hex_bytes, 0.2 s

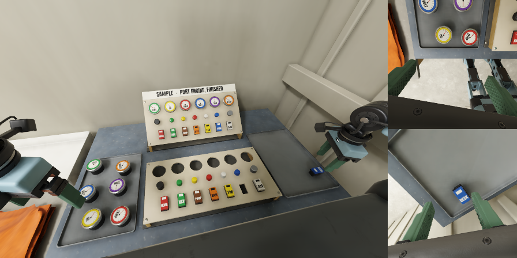R 480 450 305, 0 100 0, 22 -1 98, 60. L -294 310 114, 1 100 -1, 100 -1 -4, 110. Base. Head -11 44. Camera 1430, 0 69 72, 100 0 0

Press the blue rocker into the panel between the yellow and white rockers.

74386085C7FD8026B2AD9800800800800800800000800800800800800
